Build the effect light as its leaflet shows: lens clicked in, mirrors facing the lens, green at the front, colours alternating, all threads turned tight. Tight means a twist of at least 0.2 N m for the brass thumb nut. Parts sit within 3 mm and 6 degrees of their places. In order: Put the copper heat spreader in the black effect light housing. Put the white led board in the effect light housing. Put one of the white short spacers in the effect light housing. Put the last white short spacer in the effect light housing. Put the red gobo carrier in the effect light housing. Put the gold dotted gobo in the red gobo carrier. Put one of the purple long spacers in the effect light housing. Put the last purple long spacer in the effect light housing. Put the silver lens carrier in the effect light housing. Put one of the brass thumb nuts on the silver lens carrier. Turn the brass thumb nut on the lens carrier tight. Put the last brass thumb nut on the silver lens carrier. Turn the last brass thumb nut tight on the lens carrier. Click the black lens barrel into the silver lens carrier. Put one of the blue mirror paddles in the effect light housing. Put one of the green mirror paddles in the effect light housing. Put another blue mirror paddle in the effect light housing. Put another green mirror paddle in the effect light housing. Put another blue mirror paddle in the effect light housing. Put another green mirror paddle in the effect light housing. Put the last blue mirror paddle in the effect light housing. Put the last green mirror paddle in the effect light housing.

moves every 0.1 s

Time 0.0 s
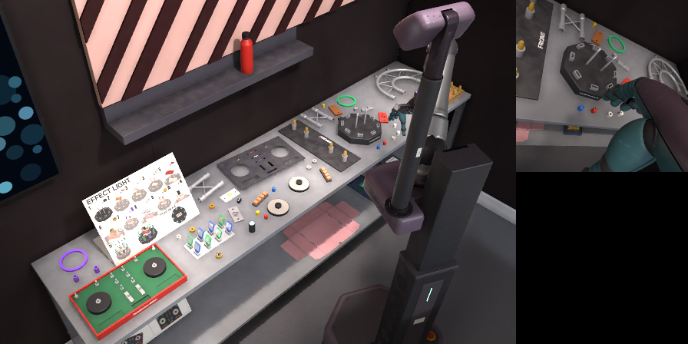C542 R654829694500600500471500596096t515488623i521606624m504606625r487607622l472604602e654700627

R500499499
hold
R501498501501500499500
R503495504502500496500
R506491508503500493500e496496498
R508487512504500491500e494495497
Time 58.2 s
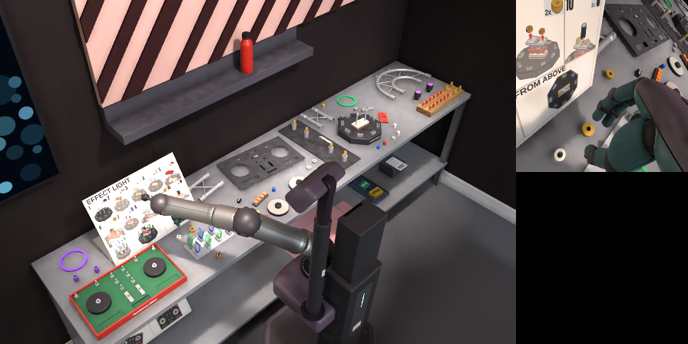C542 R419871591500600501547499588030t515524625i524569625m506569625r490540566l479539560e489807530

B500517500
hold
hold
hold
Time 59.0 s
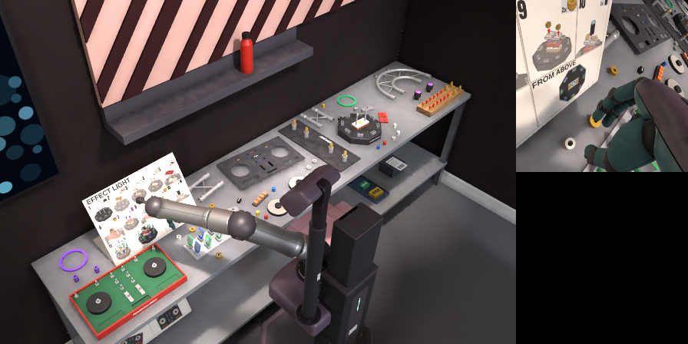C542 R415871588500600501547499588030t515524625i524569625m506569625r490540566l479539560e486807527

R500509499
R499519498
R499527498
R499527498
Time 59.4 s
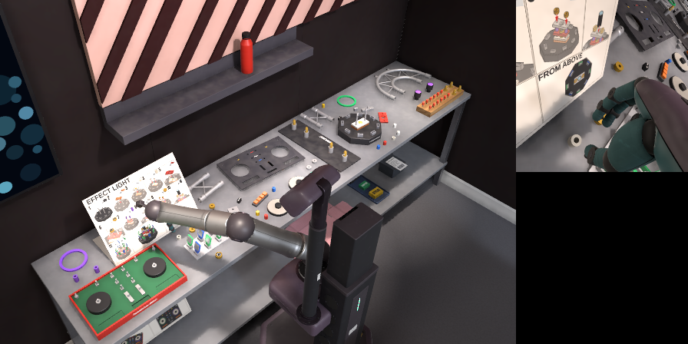C542 R415877588500600501547499588030t515524625i524569625m506569625r490540566l479539560e484808526

R500519499
hold
hold
hold
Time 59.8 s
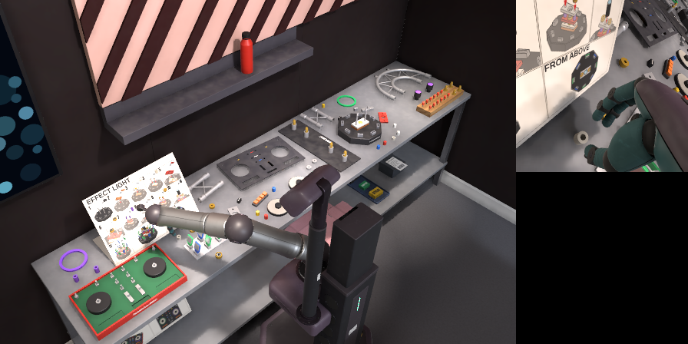C542 R415881588500600501547499588030t515524625i524569625m506569625r490540566l479539560e483810526

hold
R502511501
R502522502
R502531502
R501532501
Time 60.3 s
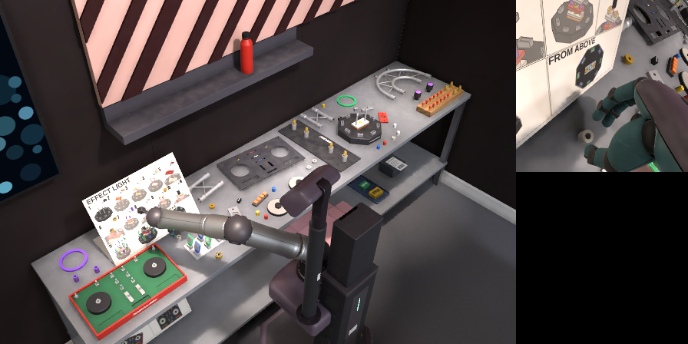C542 R415886588500600501547499588030t515524625i524569625m506569625r490540566l479539560e482812526

R501523500
hold
hold
R501501500
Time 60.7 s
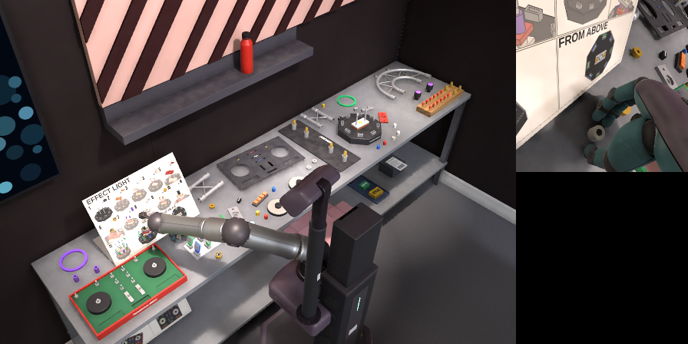C542 R415892588500600501547499588030t515524625i524569625m506569625r490540566l479539560e481814525

hold
hold
Rt500508500i500495500m500494500
Rt500512500i500489500m500488500
Rt500507499i500493500m500494500
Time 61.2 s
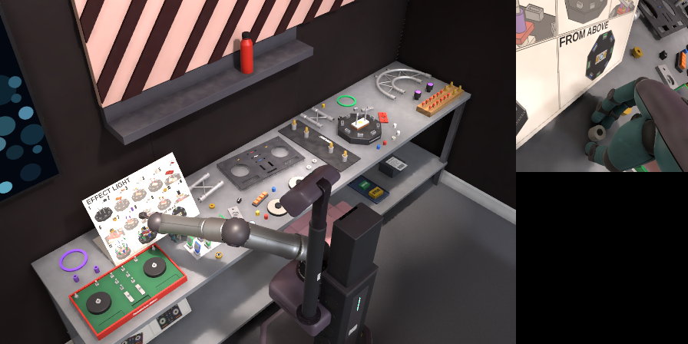C542 R415892588500600501547499588019t515530625i524564625m506564626r490540566l479539560e481814526

Rt500507498m500497499l500500499
Rt501512497i499496499m500496498r500500497l500500497
Rt501516495i499493497m499493497
Rt501513496i499492497r500500497l501500497
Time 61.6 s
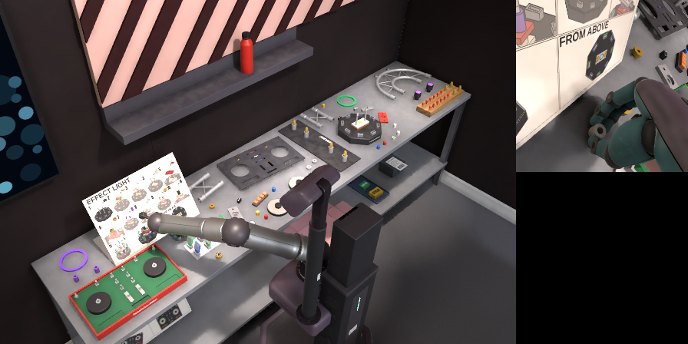C542 R415892588500600501547499588009t515536624i524561625m506561625r490540564l478539557e481814526

R501497500m500493497r500500497l501501498
R501488500l501501498
R501476500500498500500m500493497r500500497l500500498
R502463504500489500500r500500497l500500498
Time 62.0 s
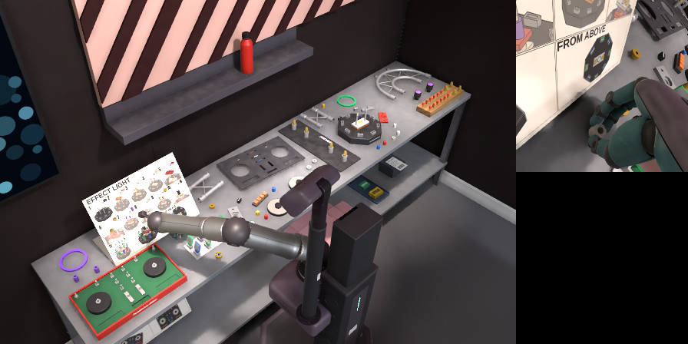C542 R415890588500600501547499588008t515536624i524560625m506560625r490540561l479540555e481813526

R503456508500479500500
R503454512500469500500i498494498r500501498l500501498
R503457514500462500500
R503462516500459500500
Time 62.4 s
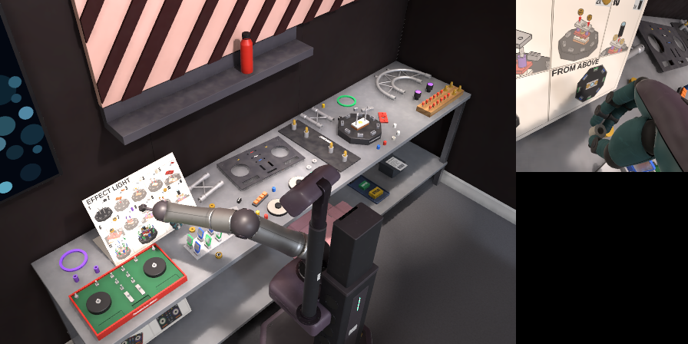C542 R415876591500600501521499598008t515536624i524560625m506560625r490541558l478541552e490802526

R504465516500457500500r500501499l500501499
R504466517500457501500
R504467516501457501500
R504468517501457501500t500511496r499501499l500500499
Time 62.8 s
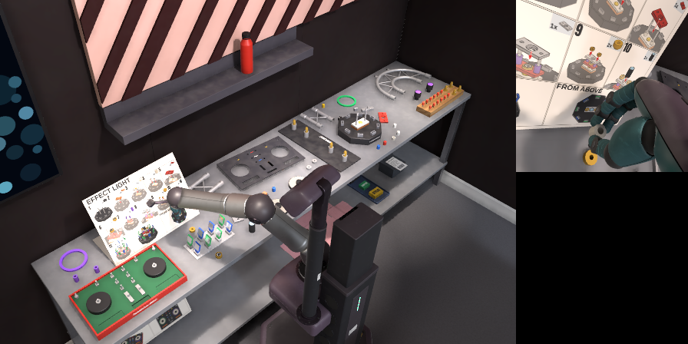C542 R416866597500600500475500597008t515536624i523560625m506560625r490541557l478542552e502790532

R504469516501457501500
R504470517500457501500
R504471516500457501500
R504474517500457501500
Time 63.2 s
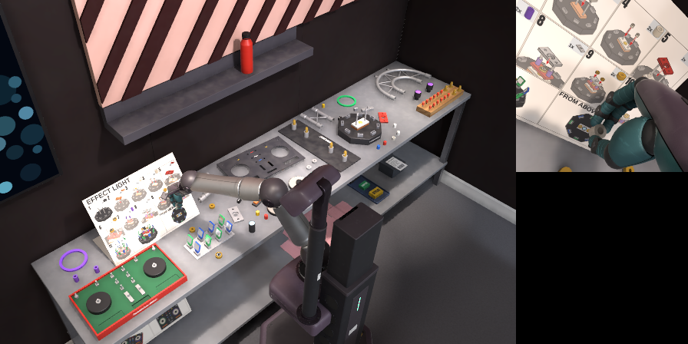C542 R417857602500600500434500575009t515536624i523560625m506560625r490542556l478542551e513783543

R504478515501460501500
R503485512501471502500
hold
R501496502500493501500
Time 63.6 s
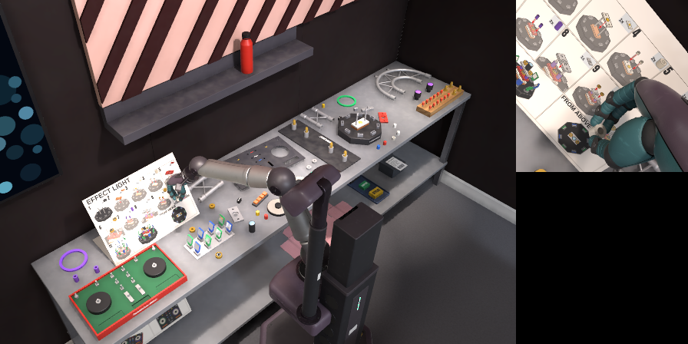C542 R417852606499600500412499548009t515536624i523560625m506560625r490542556l478542551e519781553

hold
hold
hold
hold
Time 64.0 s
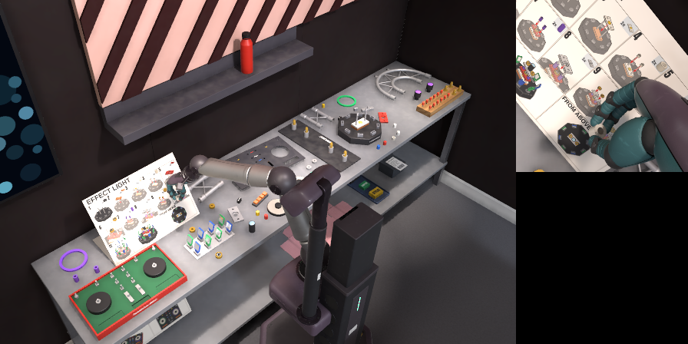C542 R417852606499600500411499546009t515536624i523560625m506560625r490542556l478542551e519781554

B500497500
B500493500
B499489500
B499484500
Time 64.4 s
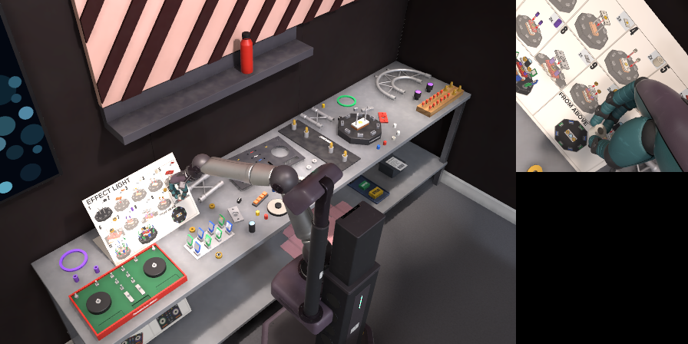C542 R420852608499600500411499546009t515536624i523560625m506560625r490542556l478542551e521781555

B498479500
B498474500
Rt499511496r500501499 B498470500
B498466501
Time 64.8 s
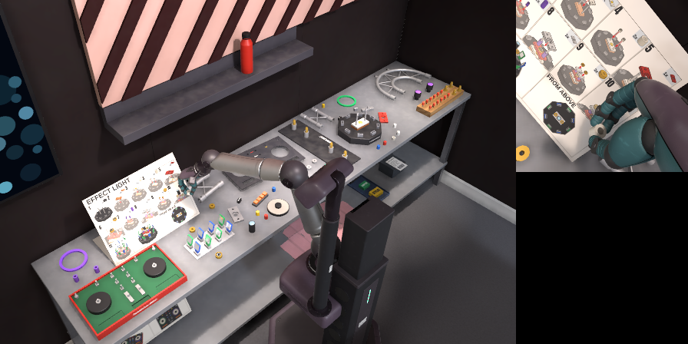C542 R429852615499600500411499546009t515536624i523560625m506560625r490543556l478542551e530781562

B498462501
B497458500
B497454500
B497450500
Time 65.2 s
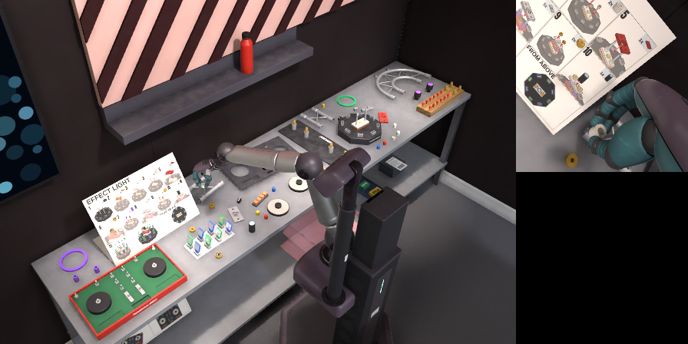C542 R443852626499600500411499546009t514536624i523560625m506560625r490543556l478542551e544781572

B497447500
B496444500
B496440501
B496437501
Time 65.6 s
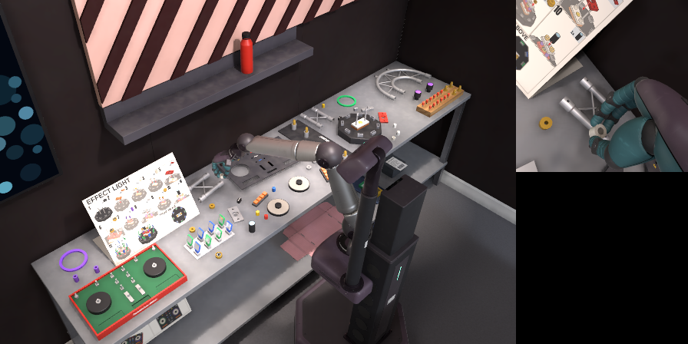C542 R463852641499600500411499546009t514536624i523560625m506560625r490543556l478542551e563781587

B496435500
B495432500
B495430500
B495428500
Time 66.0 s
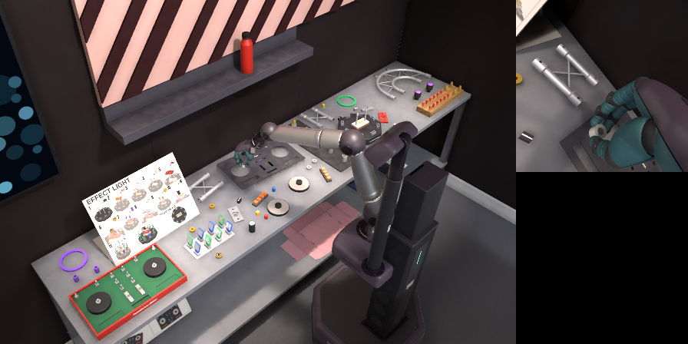C542 R486852659499600500411499546009t514536624i523560625m506560625r490543556l478542551e585781605

B495427500
B495426501
B495425501
B495424500
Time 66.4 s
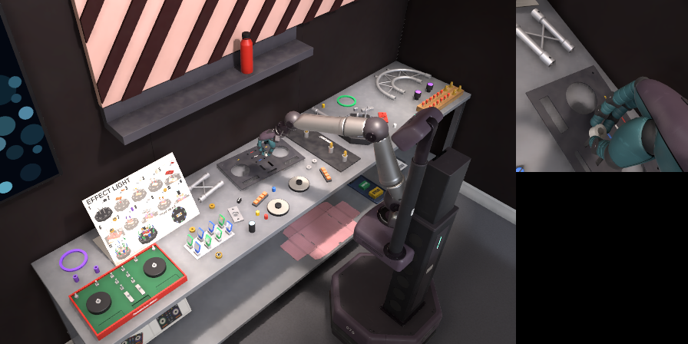C542 R511852678499600500411499546009t514536624i523560625m506560625r490543556l478542551e610781624

B495423500
B495423501
B495424501
B495424500
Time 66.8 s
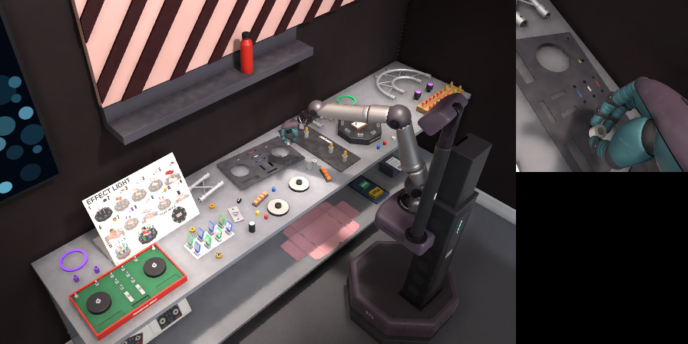C542 R537852698499600500411499546009t514536624i523560625m506560625r490543556l478542551e636781644

R501499500 B495425500
B495426500
B495427500
B495429501
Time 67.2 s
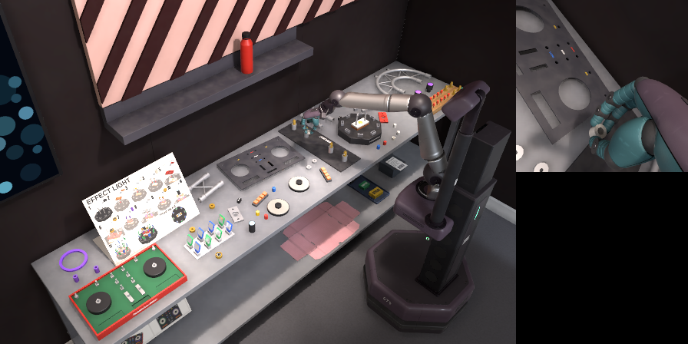C542 R562852718499600500411499546009t514536624i523560625m506560625r490543556l478542551e661781664

B496431501
B496433500
B496435500
B496438500
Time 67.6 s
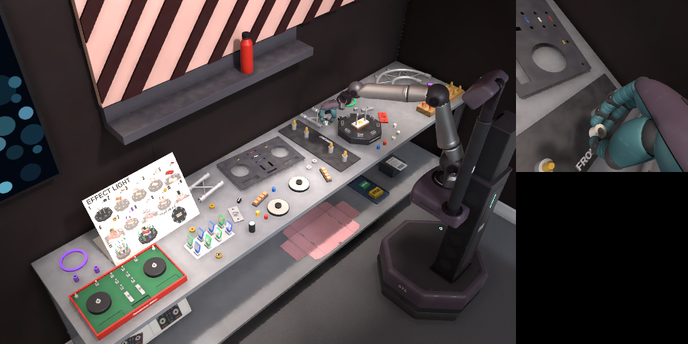C542 R584852736499600500411499545009t514536624i523560625m506560625r490543556l478542551e684781682

B496441501
B496444501
B496448500
B497452500
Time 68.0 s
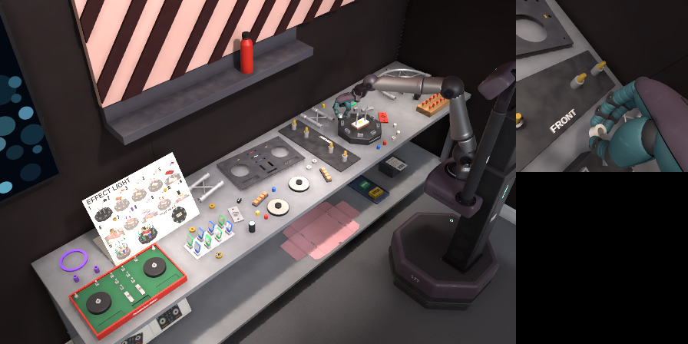C542 R602852750499600500411499545009t514536624i523560625m506560625r490543556l478542551e703781697

B497455500
Rt500511497m500492497 B497458500
B497463500
B498467500
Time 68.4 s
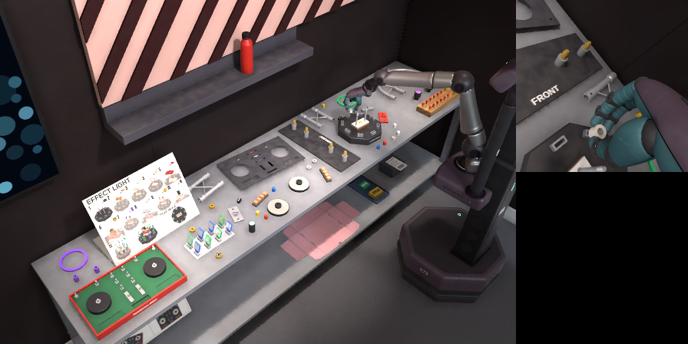C542 R616852760499600500411499545009t514535624i523559625m506559625r490543556l478542551e717781708

B499472500
B499476500
B499481501
B499485501
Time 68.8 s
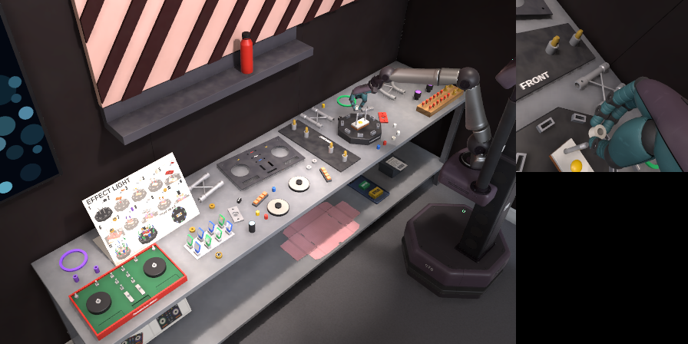C542 R623852766499600500411499545009t514535624i523559625m506559625r490543556l478542551e725781715

B499490500
B499495499
hold
hold
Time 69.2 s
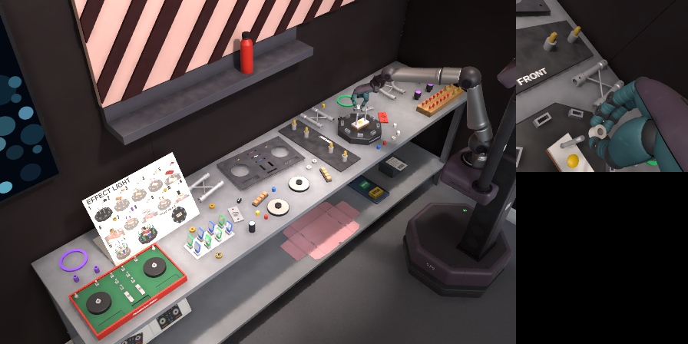C542 R625852768499600500411499545009t514535624i523559625m506559625r490543556l478542551e728781716

R501508497
R502515496
R502515495
hold
